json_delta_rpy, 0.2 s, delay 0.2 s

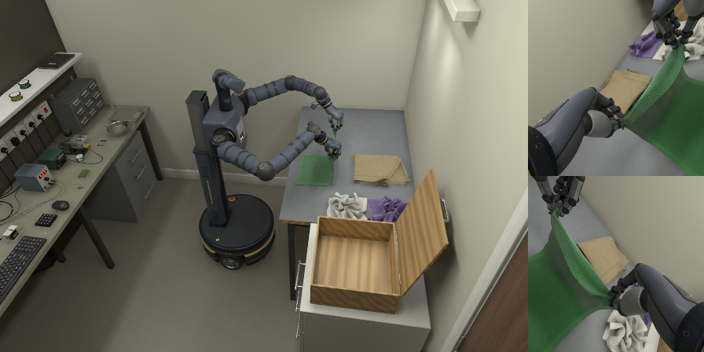R 642 -131 202, 4 0 -100, 91 41 4, 1, tips 15 37 125, 22 51 126, 8 55 127, -13 47 121, -27 49 110. L 643 97 215, 4 0 -100, -91 41 -4, 0, tips 15 -42 124, 23 -56 126, 3 -52 127, -13 -47 122, -28 -49 110. Base. Camera 672 -1756 1517, -18 72 -67, 98 19 -7

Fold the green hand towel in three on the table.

{"right": {"position": {"x": 17.5, "y": -0.2, "z": -16.7}, "rotation": {"roll": 0.3, "pitch": 0.8, "yaw": 0.1}, "grip": 0.00}, "left": {"position": {"x": 17.6, "y": 0.0, "z": -17.3}, "rotation": {"roll": -0.3, "pitch": 1.0, "yaw": 0.2}}}
